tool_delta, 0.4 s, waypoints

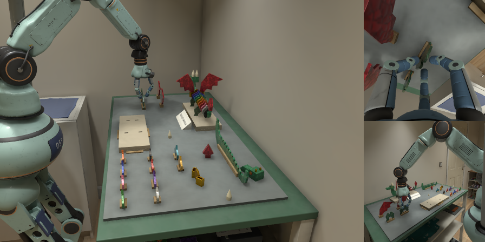R -191 436 1356, 0 100 0, -98 0 -19, 26, tips 0 -21 147, 18 10 147, -18 10 147. Base. Camera 514, 0 39 92, 100 -1 0

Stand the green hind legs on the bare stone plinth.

R500500521t500500500i500501501m500501501
